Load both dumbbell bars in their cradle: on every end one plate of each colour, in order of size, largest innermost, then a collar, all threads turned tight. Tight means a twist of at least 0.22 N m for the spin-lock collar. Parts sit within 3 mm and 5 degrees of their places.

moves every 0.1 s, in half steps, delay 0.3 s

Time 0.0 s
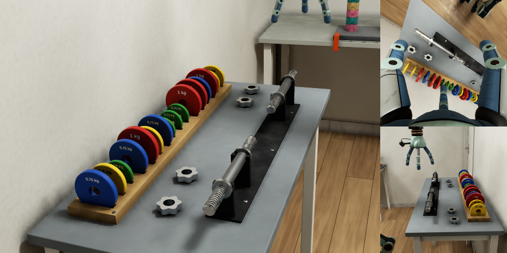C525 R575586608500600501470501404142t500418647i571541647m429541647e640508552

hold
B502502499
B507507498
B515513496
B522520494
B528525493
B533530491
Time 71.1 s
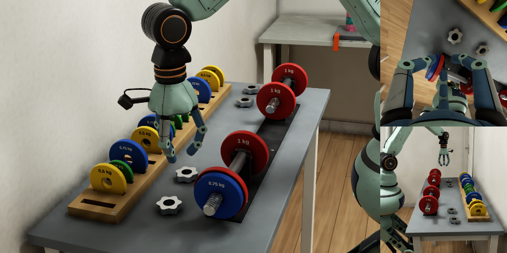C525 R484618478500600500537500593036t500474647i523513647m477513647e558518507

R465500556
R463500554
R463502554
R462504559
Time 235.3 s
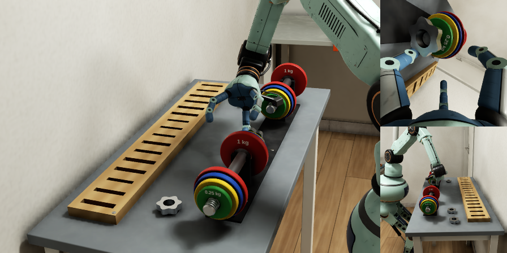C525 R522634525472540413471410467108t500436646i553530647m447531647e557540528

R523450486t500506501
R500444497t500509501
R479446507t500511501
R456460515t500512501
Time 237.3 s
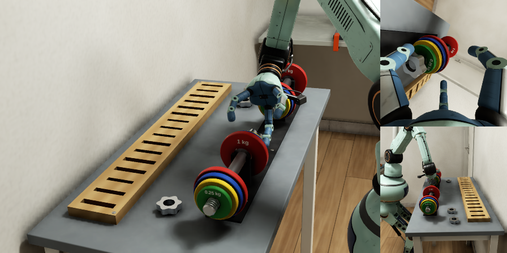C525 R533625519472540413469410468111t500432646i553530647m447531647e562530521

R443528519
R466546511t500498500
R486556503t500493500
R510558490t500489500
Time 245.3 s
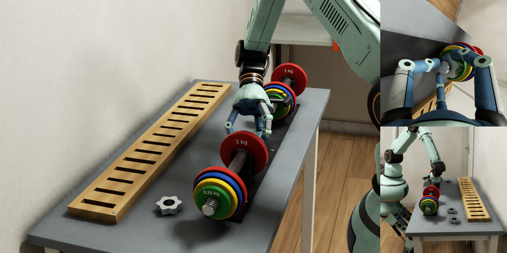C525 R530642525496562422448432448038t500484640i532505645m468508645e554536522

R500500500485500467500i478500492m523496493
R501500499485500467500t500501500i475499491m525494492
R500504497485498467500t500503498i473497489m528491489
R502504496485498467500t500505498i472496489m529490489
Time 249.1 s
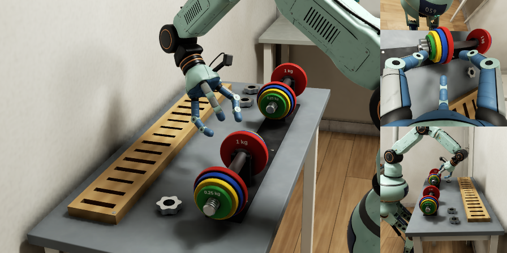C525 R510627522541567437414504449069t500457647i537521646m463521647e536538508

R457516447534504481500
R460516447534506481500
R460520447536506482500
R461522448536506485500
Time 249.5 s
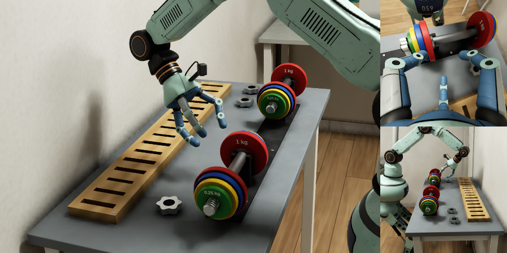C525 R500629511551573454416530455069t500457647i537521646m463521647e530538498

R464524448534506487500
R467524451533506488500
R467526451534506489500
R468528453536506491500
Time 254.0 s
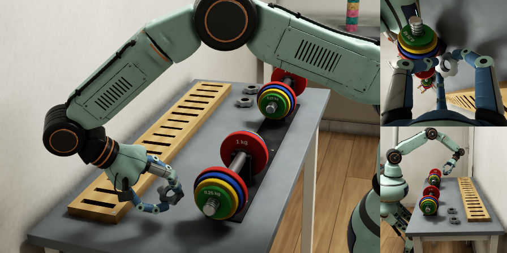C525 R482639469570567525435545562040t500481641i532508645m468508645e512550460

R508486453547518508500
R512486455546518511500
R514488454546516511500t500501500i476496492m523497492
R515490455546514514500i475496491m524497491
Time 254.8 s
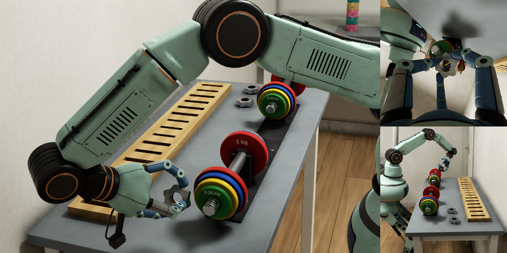C525 R487633449569553549454480586040t500481641i533508645m469508645e513552442

R537504472543510519500
R530506482534508515500m522498493
R514502492515504507500
Rt500501500m523497492
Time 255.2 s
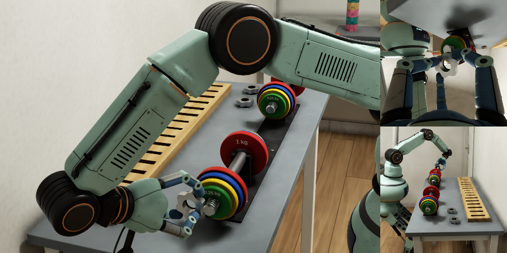C525 R494632442567544560466447577041t500480641i533508645m469508645e515552435

R500500500500500500500i475497492
hold
hold
Rt500499500i476497492
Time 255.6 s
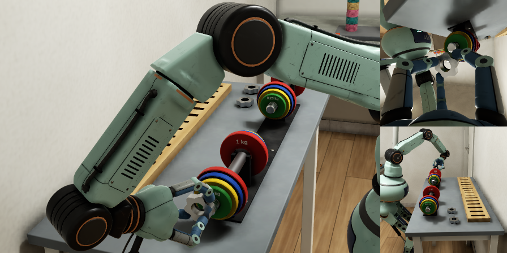C525 R496633441567542562469440574040t500481641i533508645m469507645e515552433

R500506503m522498493
R504524510500498500500
R507538516
R508540520500498500500m523497492
R508528520t500501500i475497492
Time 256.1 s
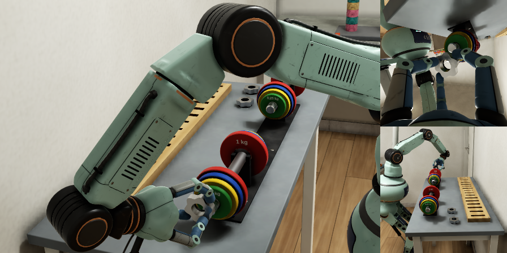C525 R496634442567542562469440574041t500480641i533508645m469508645e515553433

R507514519
R507504516
R505500514
R504498513t500499500i476497492
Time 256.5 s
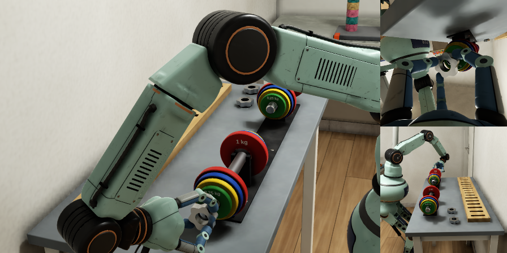C525 R498641446566542563468440573041t500480641i533508645m469507645e513555435

R505498511m522498493
R504500510504500507500i477498492
R503500506508500520500i477498493
R504500504512500530500t500501500i477498493m523498493
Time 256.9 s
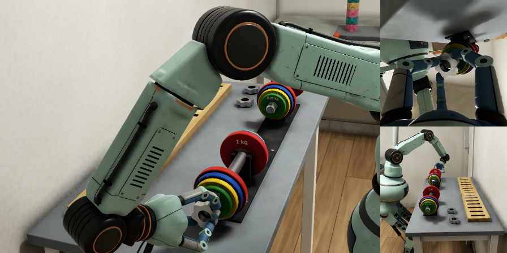C525 R499641449566542563468440573040t500480641i532508645m469507645e514554436

R504500504513500534500i476498492m524498492
R504500504515500536500m524498492
R504500504515500536500
R503502503515500536500i477499493m523499493
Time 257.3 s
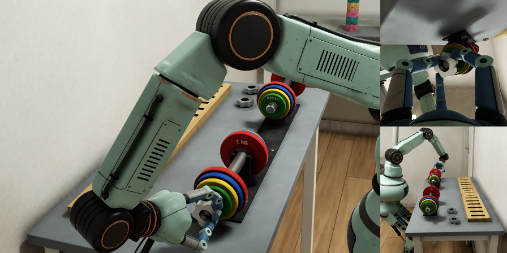C525 R499641449559547566478431569040t500480641i532506644m468506644e517548436

R503502503513498534500
R503502500511498529500t500499500
R497502491507500516500m523499493
R495502489
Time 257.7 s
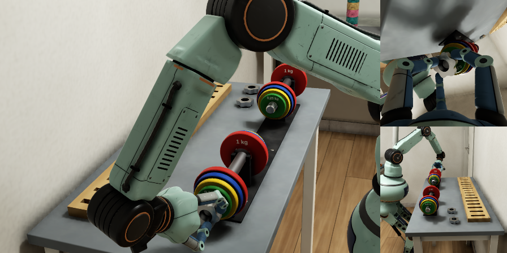C525 R499641449545554571498421561039t500481641i531506644m468506644e521542434

R496502490
Rt500501500i477496492m524496492
Ri476495491m525495491
Ri476495491
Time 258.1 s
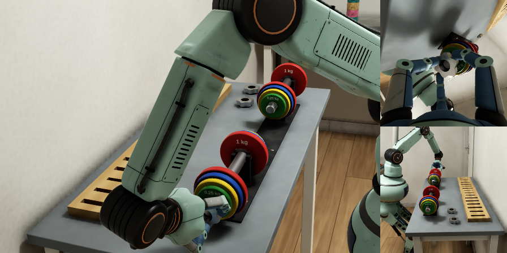C525 R499642449540555573506419558041t500480641i531509645m468509645e522542433

Rm524495491
Ri477496492
R499500496t500496501i483494493m518494493
R499500499t500482505i498503500m502502500
Rt500466506i516513502m484513502
R499500499t500465503i522517501m478517501
Ri520519500m481519500
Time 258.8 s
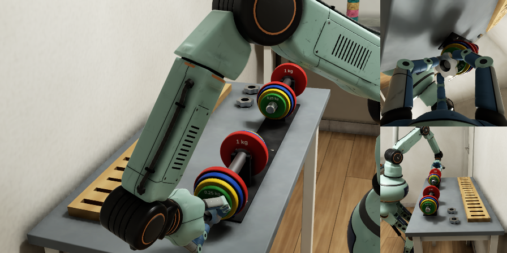C525 R499642448540555573506419558042t500478642i532509645m468509645e522541433

Ri509511499m491511499
Rt500497500
Ri500501500m500501500
R500492497
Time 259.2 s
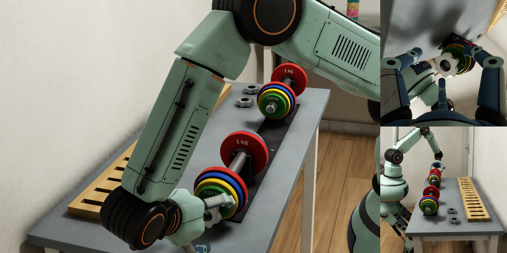C525 R498642448540555573506419558101t500441646i552528647m448528647e522541433

R497478491504500499500
R496468490506500497500
R493464490506498497500
R494460494507498499500
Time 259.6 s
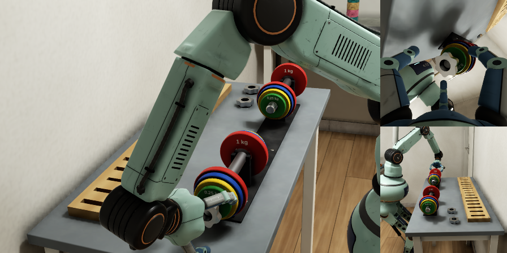C525 R498640448540555574506419558105t500439647i552530646m448530646e522541433

R496458501507500499500
R496456507507500499500
R493456513509500497500
R493454515509498497500
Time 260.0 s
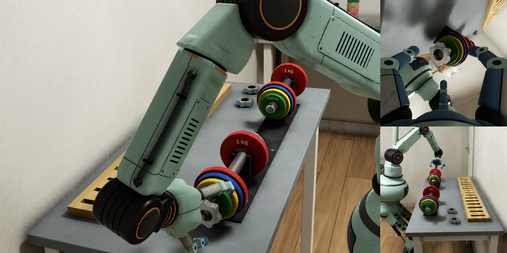C525 R497632446540551577504416554105t500439647i552530646m448530646e524538433

R493454515507498496500
R497460517507500496500
R501468524509500497500
R506480530507498499500
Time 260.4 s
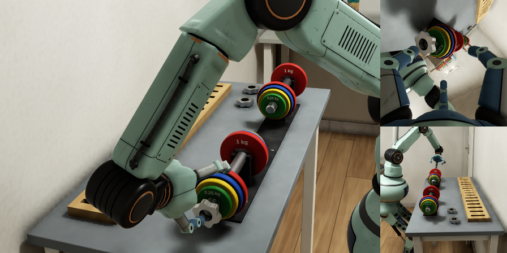C525 R496622449540546579502413549105t500439647i552530646m448530646e526535435

R511494531504498499500
R511502526504500499500
hold
hold
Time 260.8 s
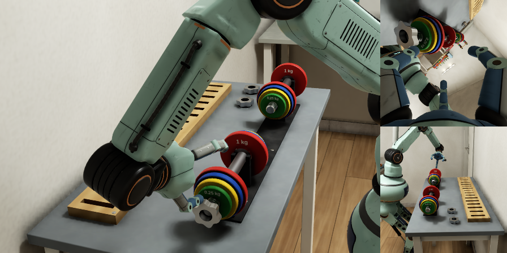C525 R496616455540541582501411545105t500439647i552530646m448530646e528532437

hold
R500500500
R500502500
R507512499
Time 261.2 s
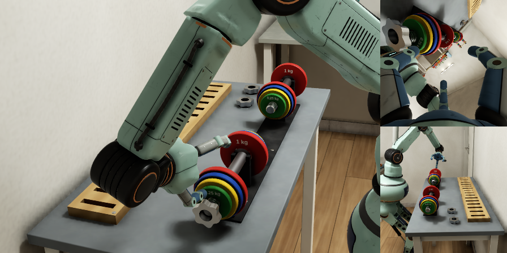C525 R497616457541540582500410543105t500439647i552530646m448530646e528532438

R514522495
R530526488
R541528485
R537542489t500493500
R518556496t500490500
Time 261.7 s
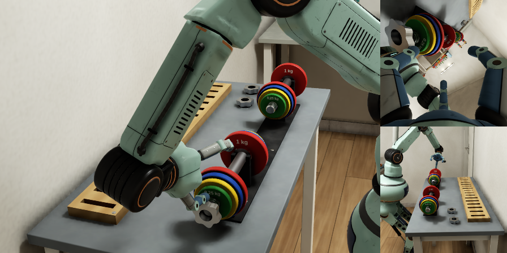C525 R500619456541540582500410543102t500443647i552530646m448530646e527533437

R493558507t500489499
R469552516t500490499
R450534523
R443510524t500502500
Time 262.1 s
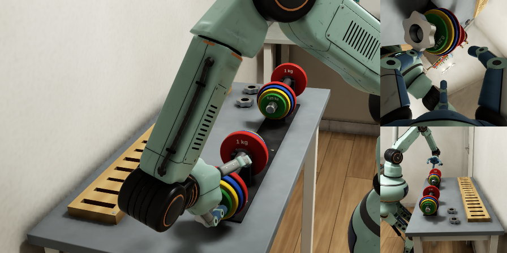C525 R507629454541540582499410544103t500442647i552530646m448530646e525537434

R450482523t500505501
R463462519t500507501
R483448511t500509501
R504442502t500511501
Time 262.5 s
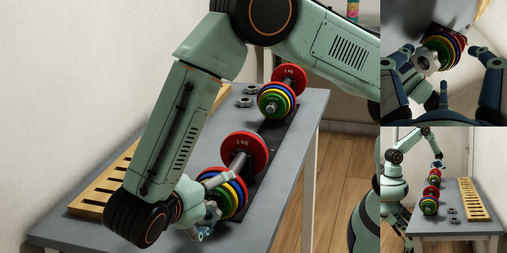C525 R496634459541540582500410544110t500431645i552530646m448530646e520543436

R530448491t500511501
R553462483t500510501
R561488480
R557512481t500499500
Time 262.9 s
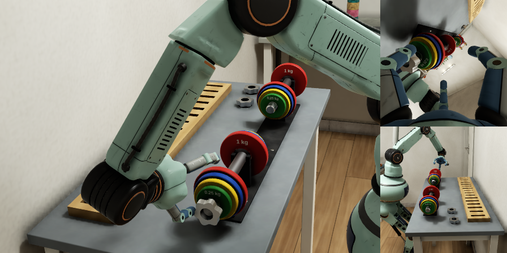C525 R492623460540541582503410543106t500438646i552530646m448530646e524536438

R541536485t500496500
R523552492t500493500
R500560503t500489500
R476556512t500488500
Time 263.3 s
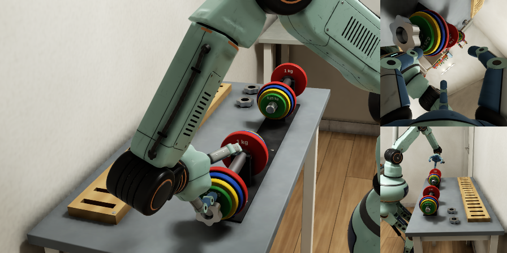C525 R505622456540540582501410544099t500449646i552530646m448530646e528532436

R453540520t500490500
R443518524t500497500
R446490524t500502500
R457468522t500506501
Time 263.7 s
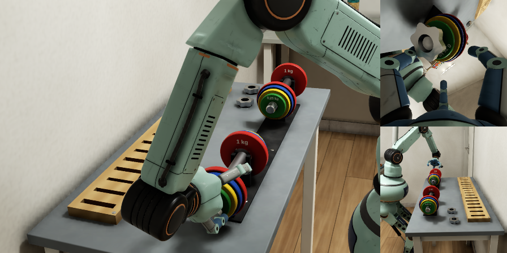C525 R504633457541540582499410544107t500435646i552530646m448530646e522540435

R477450514t500509501
R498442504t500511501
R524444493t500513501
R546456484t500510501
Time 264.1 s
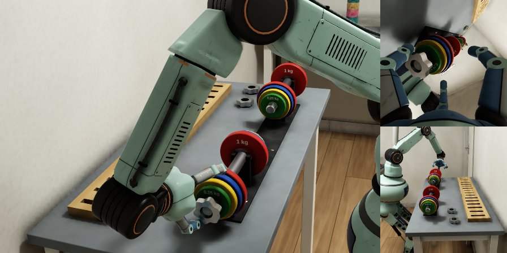C525 R493630462541540582501410543111t500429646i552530646m448530646e521540438

R561482480t500505501
R558506480
R543532484t500497500
R527548491t500494500
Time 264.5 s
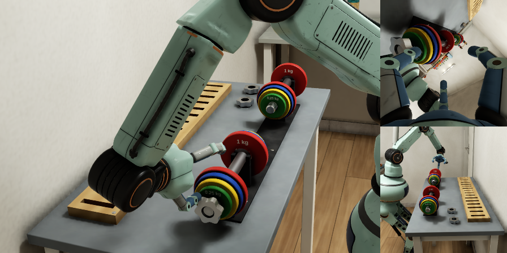C525 R498620460540541582502410543101t500444647i552530646m448530646e528532439

R506558500t500489500
R483560511t500486499
R457546519t500488499
R444524523t500495499
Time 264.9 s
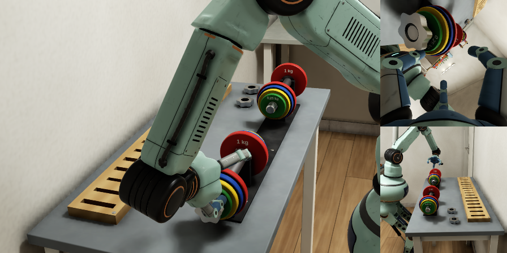C525 R508627457540540582499410544098t500449647i552530646m448530646e526535436

R446496524
R454472522t500505501
R470454515t500508501
R490444507t500511502
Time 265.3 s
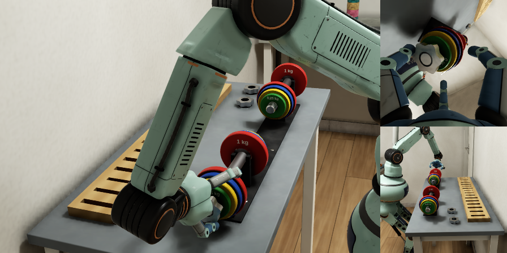C525 R499634461541540582499410544110t500431645i552530646m448530646e521541437

R518444496t500514502
R537450489t500512501
R540458490t500509501
R521466493t500502500
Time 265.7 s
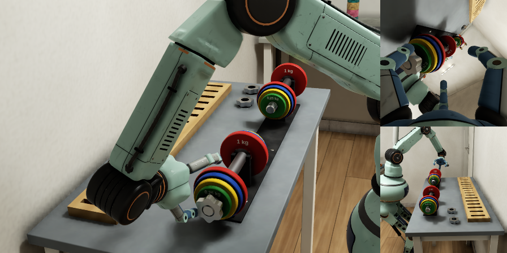C525 R493625463540540582502410543108t500434646i552530646m448530646e524536440

R503480497t500497500
Rt500495500
R500500500
hold
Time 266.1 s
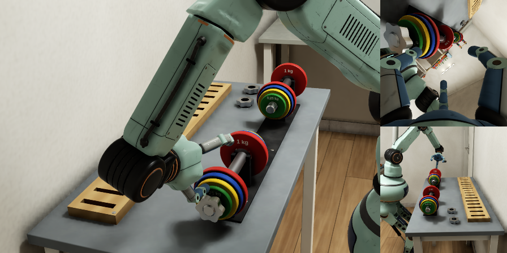C525 R499616462540540582501410544101t500445647i552530646m448530646e529530440

R504502499
R521506491
R536512485
R529520489
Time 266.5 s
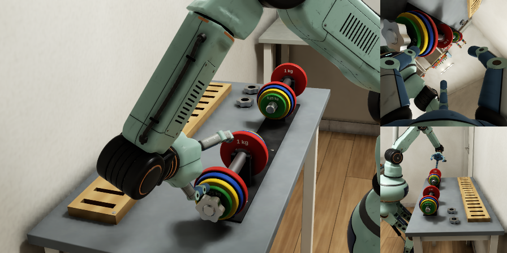C525 R499616462541540582500410543104t500440647i552530646m448530646e529530440

R511528495
R514538495
R521548493
R510558502t500490499
